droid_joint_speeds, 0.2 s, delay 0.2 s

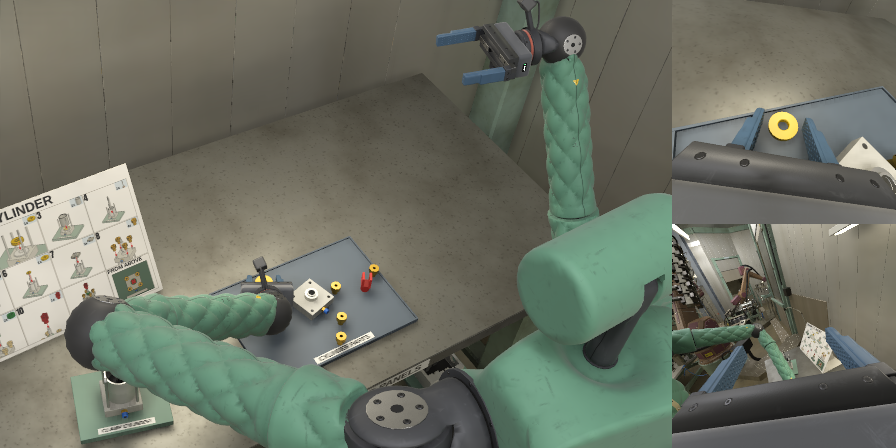R joints 42 18 1 112 -79 86 -24, 731 -160 681, 7 99 -7, 100 -8 -6, 110. L joints 68 35 -116 92 -13 -43 -70, 845 117 24, 81 -24 -53, -29 -96 1, 54. Torso joints 832. Base. Camera -383 644 1656, 60 -33 -73, -37 -92 12

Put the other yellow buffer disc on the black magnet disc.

[0.00, 0.00, 0.00, 0.00, 0.00, 0.00, 0.00, 0.00, -0.01, 0.00, 0.01, 0.00, -0.01, 0.01, 0.00, 0.74, 0.000, 0.000, 0.000, 0.00]
